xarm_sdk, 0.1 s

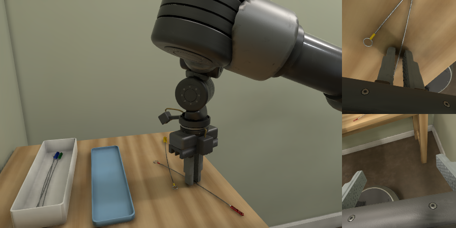R 454 -25 232, -2 82 -57, 100 0 -5, 110. L 324 534 14, 0 0 -100, 39 -92 0, 14. Camera -212 743 349, 92 -26 -30, -28 -96 0
right.set_servo_cartesian([454.0, -24.8, 231.9, -175.3, -55.4, 85.8])
right.set_gripper_position(850)
left.set_servo_cartesian([324.2, 534.1, 14.5, 179.8, 0.0, 22.8])
left.set_gripper_position(105)

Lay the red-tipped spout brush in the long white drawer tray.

right.set_servo_cartesian([453.7, -24.6, 232.1, -175.3, -55.4, 85.9])
left.set_servo_cartesian([324.6, 534.2, 10.8, 179.8, -0.1, 22.8])
